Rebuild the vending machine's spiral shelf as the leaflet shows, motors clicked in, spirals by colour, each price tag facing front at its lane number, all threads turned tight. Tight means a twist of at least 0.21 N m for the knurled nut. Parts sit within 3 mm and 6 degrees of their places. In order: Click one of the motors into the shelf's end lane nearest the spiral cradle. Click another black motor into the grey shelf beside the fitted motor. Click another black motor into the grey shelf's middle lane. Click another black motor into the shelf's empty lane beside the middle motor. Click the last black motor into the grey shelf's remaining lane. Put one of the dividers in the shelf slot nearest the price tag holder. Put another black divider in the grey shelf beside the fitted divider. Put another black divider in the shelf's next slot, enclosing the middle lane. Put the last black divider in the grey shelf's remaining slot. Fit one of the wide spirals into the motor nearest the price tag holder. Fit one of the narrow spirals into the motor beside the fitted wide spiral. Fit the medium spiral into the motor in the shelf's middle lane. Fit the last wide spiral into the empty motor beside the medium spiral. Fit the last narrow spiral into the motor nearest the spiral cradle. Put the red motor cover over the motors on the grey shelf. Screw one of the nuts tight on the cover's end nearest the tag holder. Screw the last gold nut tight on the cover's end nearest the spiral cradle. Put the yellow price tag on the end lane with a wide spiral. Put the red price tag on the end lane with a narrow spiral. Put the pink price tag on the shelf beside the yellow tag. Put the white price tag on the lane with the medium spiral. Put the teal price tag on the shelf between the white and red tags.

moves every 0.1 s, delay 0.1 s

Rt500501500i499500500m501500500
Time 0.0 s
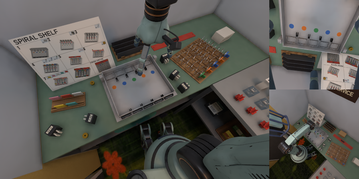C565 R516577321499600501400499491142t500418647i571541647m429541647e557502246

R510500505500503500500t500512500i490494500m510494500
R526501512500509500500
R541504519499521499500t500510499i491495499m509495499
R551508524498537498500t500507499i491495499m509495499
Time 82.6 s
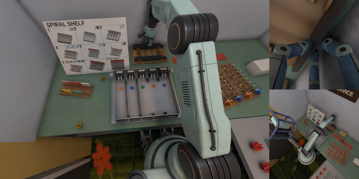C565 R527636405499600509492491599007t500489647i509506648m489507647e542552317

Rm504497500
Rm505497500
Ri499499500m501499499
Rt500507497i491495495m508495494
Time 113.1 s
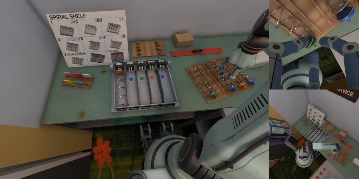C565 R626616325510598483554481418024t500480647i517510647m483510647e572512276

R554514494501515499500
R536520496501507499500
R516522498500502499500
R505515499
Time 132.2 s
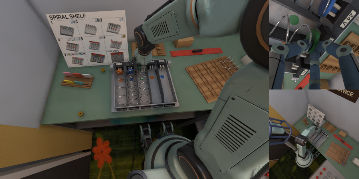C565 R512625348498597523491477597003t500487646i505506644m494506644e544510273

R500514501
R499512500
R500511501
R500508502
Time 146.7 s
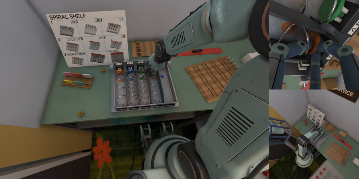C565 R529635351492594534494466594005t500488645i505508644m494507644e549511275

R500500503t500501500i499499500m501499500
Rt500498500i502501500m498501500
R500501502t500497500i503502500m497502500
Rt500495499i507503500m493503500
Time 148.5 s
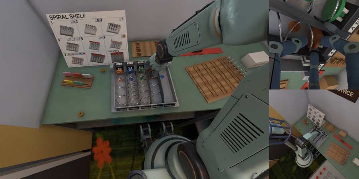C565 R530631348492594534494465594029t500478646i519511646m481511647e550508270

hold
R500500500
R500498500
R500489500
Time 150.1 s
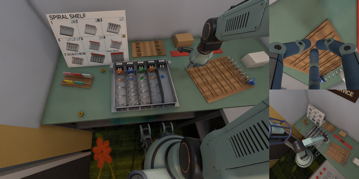C565 R585616342520596519578473556011t500485645i511506644m490506644e556505261

R565501495498541500500
R566501494498542500500
R567501495498541500500
R567501495499542501500
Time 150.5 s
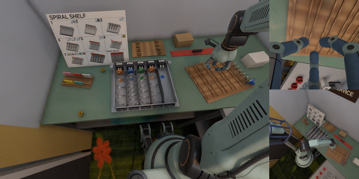C565 R613616339524597503597476501023t500480646i517510646m483510647e564510272

R567501494500542501500
R567501494500541501500
R567502494500541501500
R566502494500539501500
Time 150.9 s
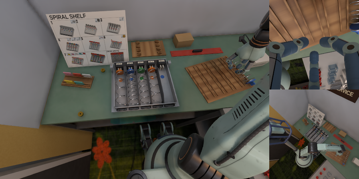C565 R646616336516598487576479438023t500480646i517510646m483510647e585522286

R566503494501537500500
R563508494501529500500
R556514494500520500500
R537521496500511499500
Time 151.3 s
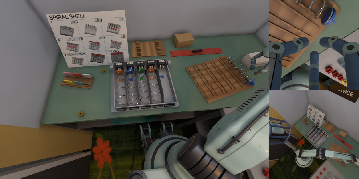C565 R673618333506598482538481409023t500480646i517510646m483510647e607540291

R518523498
R505514499
R501505500
hold
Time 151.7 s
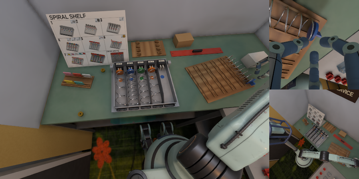C565 R681625332506598481532481407024t500480646i517510646m483510647e611545291

R500500501500500500500
hold
hold
R499509500501500499500
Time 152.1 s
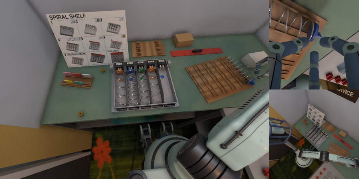C565 R681625333506598481532481407024t500480646i517510646m483510647e611545292

R498517499
R500517497
R502515495
R502513493
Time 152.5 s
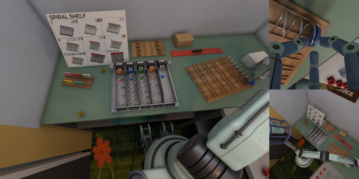C565 R681632331507598482531481407024t500480646i517510646m483510647e611546292

R502511492
R502506495
hold
hold
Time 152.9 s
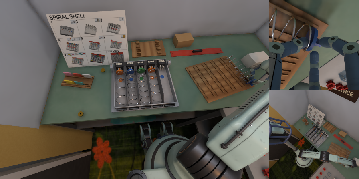C565 R681635329507598482531481407023t500480646i517510646m483510647e611546291

Rt500504500i497498500m504497500
hold
Rt500505500i496498500m504497500
Rt500498500i496498500m505498500
Ri496498500m505498500
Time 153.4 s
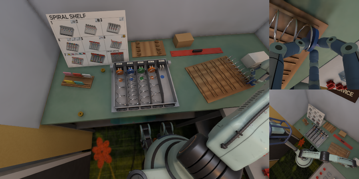C565 R681635329507598482531481407016t500484647i514508646m487507647e611546291

Ri496498500m505497500
Ri496497500m505497499
Ri496497500m505497499
Ri496497500m505497499
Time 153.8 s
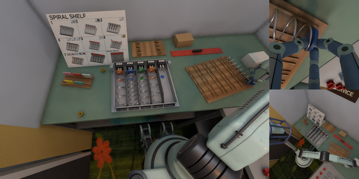C565 R681635329507598482531481407010t500481646i509506647m492505647e611546291

Ri496498500
Rm501499500
Rt500507497i491495494m509495494
Rt500514494i483491488m517490488
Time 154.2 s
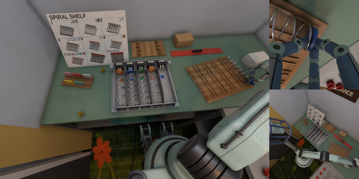C565 R681635329507598482531481407007t500481646i507504647m494503647e611546291

Rt500518491i479488483m522487483
Ri479489485m521488484
Rt500516492
hold
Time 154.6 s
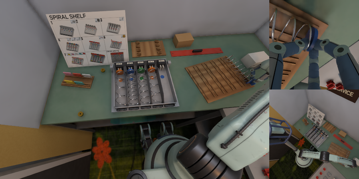C565 R681635329507598482531481407002t500484645i506502646m495502646e611546291

hold
R500489500
R500476500
R499460500
R494451501500499500500
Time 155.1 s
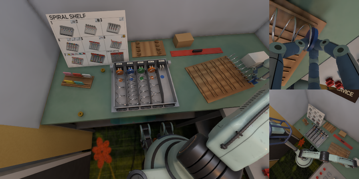C565 R681630329507598482531481407002t500484646i506502646m495502646e611544290

R473457505500491500500
R452472508500482500500
R441484510500473500500i480489485
R441493510500465501500
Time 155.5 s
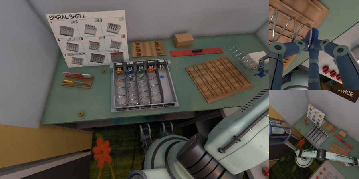C565 R667613332511598484548481414002t500484646i506502646m495502646e594527286

R443498509500462501500
R444500509500462501500
R445500509500462501500
R444499509500461501500
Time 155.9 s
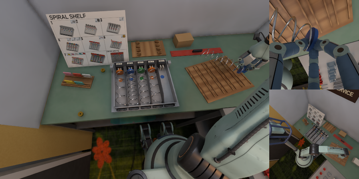C565 R645612336517598491583480448002t500484646i506502646m495502646e581518282

R444499508500461501500
R445499508500461501500
R445499509500462502500
R445500509500462502500
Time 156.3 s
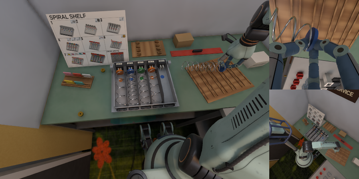C565 R621612340520598501598480503002t500484646i506502646m495502646e567511274

R445500509500461501500
R445499510500461501500
R446499510500462501500
R446500510499462501500
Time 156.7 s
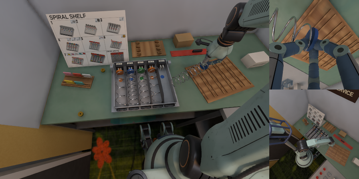C565 R597612344516598512580480557002t500484646i506502646m495502646e559507266

R445500510499461501500
R444500510500461502500
R444500510500462502500
R444503511500464501500
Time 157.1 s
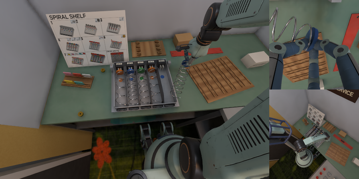C565 R573612348508598518535480592002t500484646i506502646m495502646e555506263

R445511511499472501500
R452519509499482501500
R470524506500491501500
R489524503
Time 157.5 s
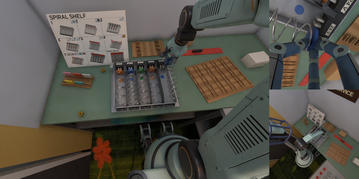C565 R547618352500598519492481598002t500484646i506502646m495502646e553508269

R499515501
R501505501500500501500
hold
hold
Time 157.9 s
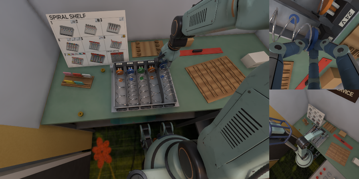C565 R546623352499598520491480598002t500484646i506502646m495502646e552509271

R500499500
hold
R500504500499500500500
R501512502499499499500
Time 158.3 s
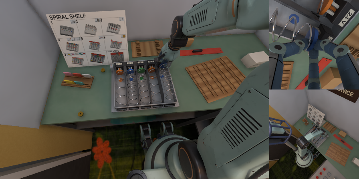C565 R546624352498598519491481598002t500484646i506502646m495502646e552509272

R501516503499498499500
R500516502
R500513500
R500512500
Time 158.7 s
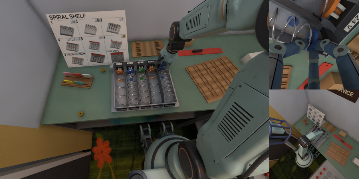C565 R547630353499598518489482598002t500484646i506502646m495502646e552511277

R500509501
R500507502
R500504502
hold
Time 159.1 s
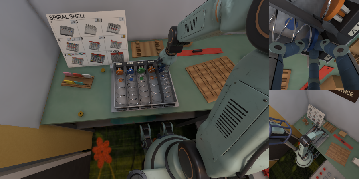C565 R547634354499598518489482598002t500484646i506502646m495502646e552513279

hold
Rt500512494i485492489m516491489
Rt500504498i494497497m506497497
Rt500499500i501500500m499500500
Rt500497500i503502500m497502500
Rt500496500i504503500m496502500
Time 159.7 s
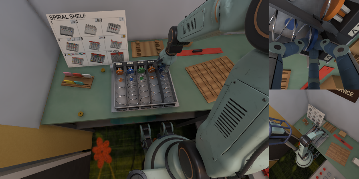C565 R547634354499598518489482598005t500482646i507503646m494502646e552513279

Rt500495500i508505500m491506500
Rt500495500i508505500m490506500
Rt500498500m493505500
Rt500503501i503502501
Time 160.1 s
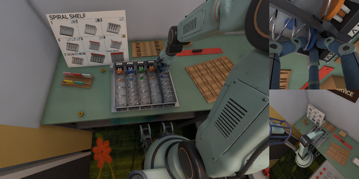C565 R547634354499598518489482598020t500476646i513507646m487507646e552513279

Rm499501501
Rt500504500
Ri500501500m499501501
hold
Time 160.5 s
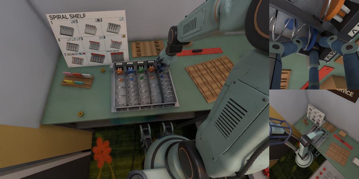C565 R547634354499598518489482598023t500479647i517509647m484509647e552513279

Rt500502500
R500497498m499502501
R500493495
R500491493t500502499m500501500
R500491493t500502499m500499499
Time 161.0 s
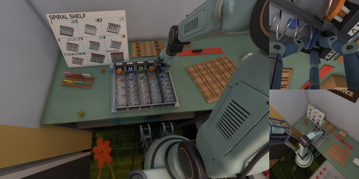C565 R547632353499598518489482598023t500481647i516510647m483510647e552512278

Rt500500499
Rt500499500
hold
hold
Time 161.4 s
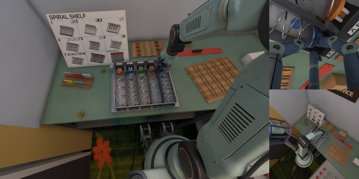C565 R547630351499598518489482598022t500481646i516510647m483509646e552511275

R500489500
R502479501500501500500
R513474508500508500500
R524475516499518500500t500494500i505503500m495503500
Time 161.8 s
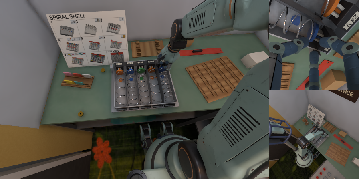C565 R547624352499598518491482598022t500481646i516510647m483509646e552509273

R533482523498532500500
R538491525497545500500
R539497526497551501500
R539500526498551501500
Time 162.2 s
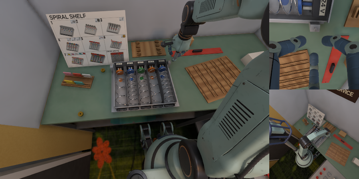C565 R564617363507599512552486585033t500475646i521512647m479512646e555513280

R539501526498551501500
R539500525498551501500
R539500525499552501500
R539501525500551502500
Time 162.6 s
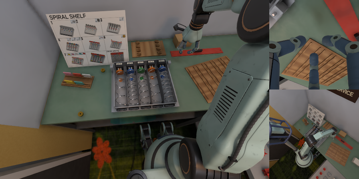C565 R580617372510599502593490534034t500475646i521513647m478512646e560520290

R539501525501551502500
R539502525501551502500
R539504525501551502500
R539506525502551501500
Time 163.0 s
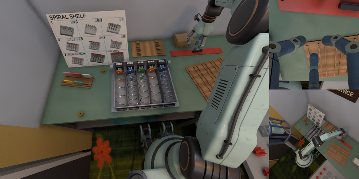C565 R598618384504600496587495450034t500475646i521513647m478512646e572536306

R539510524503552501500
R537514523503550500500
R534524521503545500500
R527532518503537500500
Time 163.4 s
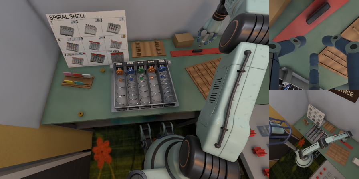C565 R613623393500600497537497407034t500475646i521513647m478512646e580550313

R517532511502523500500
R507526504501509499500
R501514501
hold
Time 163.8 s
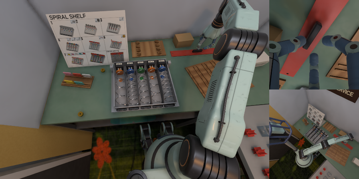C565 R619636397500600499509499400034t500475646i521513647m478512646e586564318

hold
hold
R499510500501500500500
R499519500501500501500
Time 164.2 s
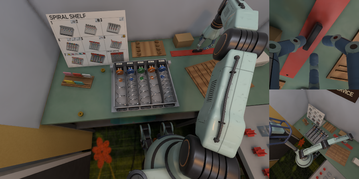C565 R619636397500600500510500400034t500475646i521513647m478512646e586564318

R499521500
R499518500
R499510500
R500503500
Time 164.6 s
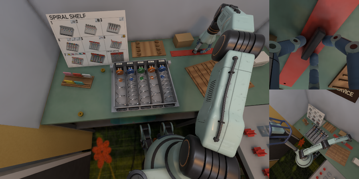C565 R618644397499600500510500400034t500475646i521513647m478512646e586565318

hold
Rt500505500i495497500m505498500
Rt500512500i489494500m510495500
Ri490494500m510494500
Rt500507497i490494495m509494496
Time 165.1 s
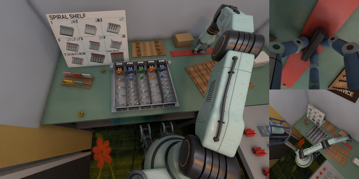C565 R618645397499600500510501400019t500483647i514509648m485509647e586566318

Rt500516490i481487485m519488486
Rt500524484i474482477m527483477
Rt500526483i479483481m522483481
Rt500527482i482482483m517483484
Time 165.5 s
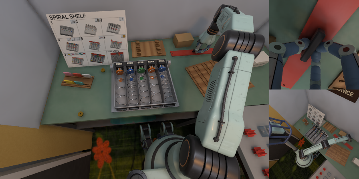C565 R618645397499600500510500400008t500483646i506508642m495508642e586566318

Rm517482484
Ri482481483
Rt500526483i482480483m516481484
hold
Ri483480484
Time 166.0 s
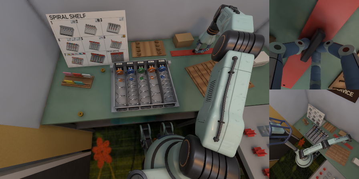C565 R618645397499600500510500400007t500484645i506507642m494507642e586566318

Ri484480484m515480485
R500498500
hold
Rt500527482i485480484m514480485
hold
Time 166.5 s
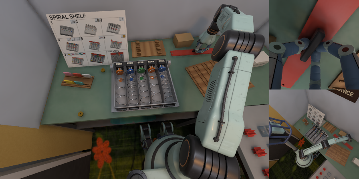C565 R618644397499600500510500400007t500483645i506507642m494507642e586566318

Rt500528482i486479485m513480486
R500493500
R500482500500499500500
R498469499501493500500t500528481i488479485m512480486
R495456497501484500500
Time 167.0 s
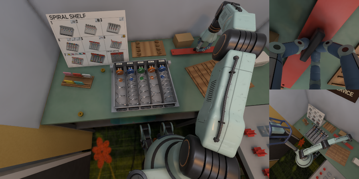C565 R618640397499600501512501401007t500483645i506506642m494506642e586565318

R491453494500474500500i489479486m511479487
R486458492500466500500
R482467489499463500500t500529481i490479487m510480488
R478472486499462500500
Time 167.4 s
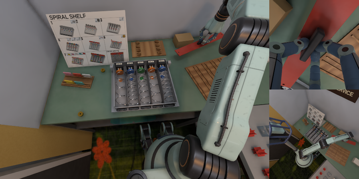C565 R614621394499600501551501414007t500482645i506506642m494506642e583553314

R474477484500461500500m509479488
R471482482500462500500t500530480i491479488m508479488
R469488481500462501500
R468492480500461501500
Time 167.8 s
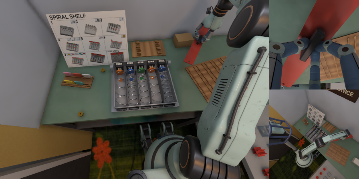C565 R602613387500600501590500456007t500482645i506506642m494506642e575539307

R468495481499462500500i492478488m507479489
R466497481499462500500
R465498484500462501500
R464498486500461501500t500530479m506478489
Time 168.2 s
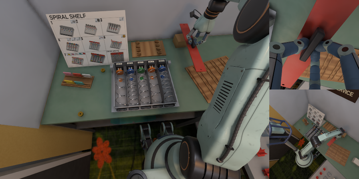C565 R586611378500600500598500520007t500482645i506506642m494506642e566526297

R463499490500461500500
R462499493500462500500
R462499496499462501500i493478489
R462499498499462501500
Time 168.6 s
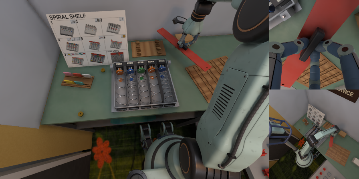C565 R571611375500600501576499565007t500482645i506505642m494505642e561522293

R462499500500462500500
R462499502500461500500
R460499503500462501500
R456500505500464501500
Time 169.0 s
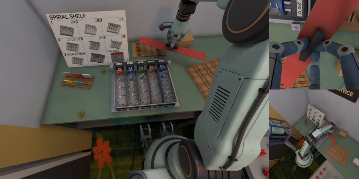C565 R552611375500600500521500598007t500482645i506505643m494505642e553522292

R457499506500471501500
R464499506500483500500
R476500505500493500500
R489500502
